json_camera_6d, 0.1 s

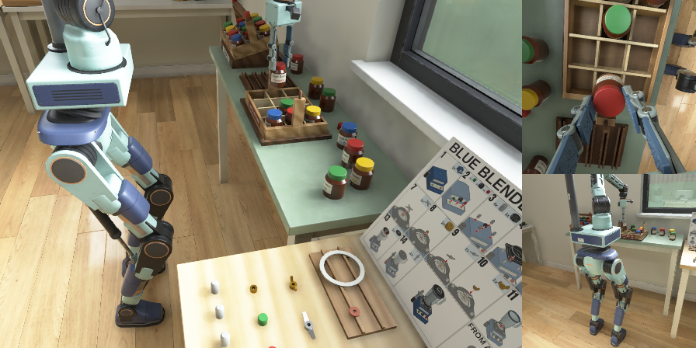R 59 -363 1199, -5 80 60, -80 33 -50, 42. Base. Camera 1395, 4 -80 -60
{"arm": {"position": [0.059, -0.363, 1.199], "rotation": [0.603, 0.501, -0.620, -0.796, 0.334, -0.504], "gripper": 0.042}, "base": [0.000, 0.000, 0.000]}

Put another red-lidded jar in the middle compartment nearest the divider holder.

{"arm": {"position": [0.058, -0.359, 1.207], "rotation": [0.604, 0.501, -0.620, -0.796, 0.334, -0.505], "gripper": 0.030}, "base": [0.000, 0.000, 0.000]}
